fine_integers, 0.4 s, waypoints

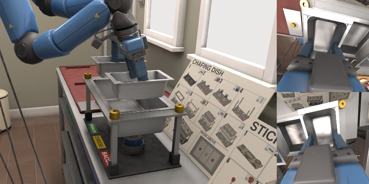R 468 -470 259, 30 0 -95, -1 -100 0, 67. L 473 -248 257, 0 0 -100, -1 -100 0, 66. Base. Camera 174 -1228 490, 34 88 -32, 94 -35 4
46835,-46956,25906,-31031,229,-4743,6725,47257,-24795,25681,31388,-215,-31,6641,0,0,0

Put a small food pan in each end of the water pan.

46538,-47436,22291,-31029,188,-4771,7170,47034,-25412,21986,31376,-86,-4,7136,-4,-23,-1
